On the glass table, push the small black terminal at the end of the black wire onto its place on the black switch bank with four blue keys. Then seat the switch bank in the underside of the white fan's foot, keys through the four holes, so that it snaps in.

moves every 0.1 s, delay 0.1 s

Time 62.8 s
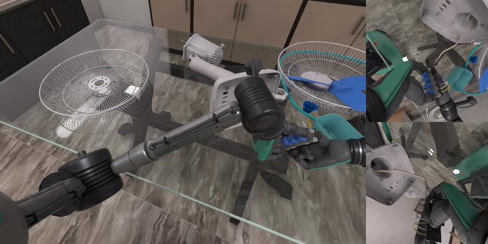C551 R563599316409471530473596510000t519537607i519553609m507545562r490543556l478542550e618566217 L563590309592539503538410479055t513490624i524418625m506422625r490457556l478459551e455585286

R496499498507503501500
R495499498507503501500 Lt509455488i497528494
R494498498505502500500
R493497498
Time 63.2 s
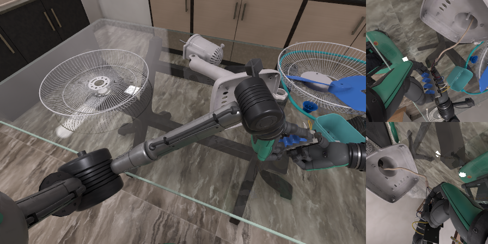C551 R563599316411467531473594520000t520537607i519553609m507545562r490543556l478542550e617567214 L563590309592539503538410478055t512490624i524418625m506421625r490457556l478459551e455585286

R492497498
R491497498 Lt511455488
hold
hold
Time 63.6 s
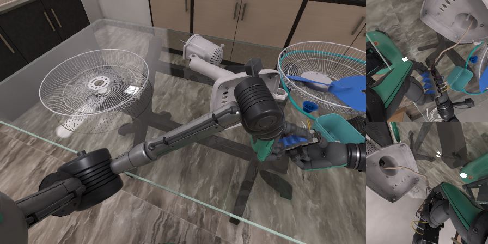C551 R562599316411467531473594521000t521537607i519553608m507545562r490543556l478542550e617567214 L562590308592539503539410478055t513490624i524418625m506421625r490457556l478459551e454585286

hold
R492497498
R490496498
R490496499
R490496498 Lt505455487i498525495m500518494
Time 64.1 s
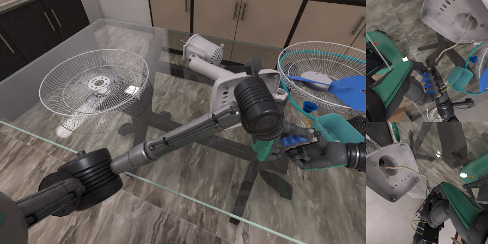C551 R562599316411467531473594521000t522537606i519553609m507545562r490543556l478542550e617567214 L562590308592539503539410478056t514490624i524418625m506421625r490457556l478459551e454585286

R490496498
hold
hold
hold
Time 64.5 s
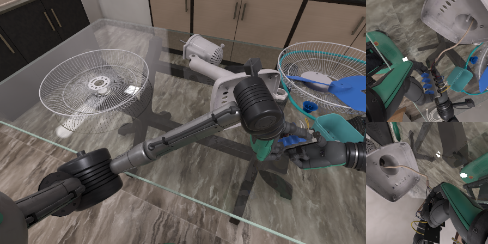C551 R561598317411467531473594521000t522537606i519553608m507545562r490543556l478542550e617567214 L562590309592539503539410478055t511489624i525418625m505421625r490457556l478459551e454585286

R492497498502496501500
R493497498503492501500
R493498499503491500500
R493498499504491500500
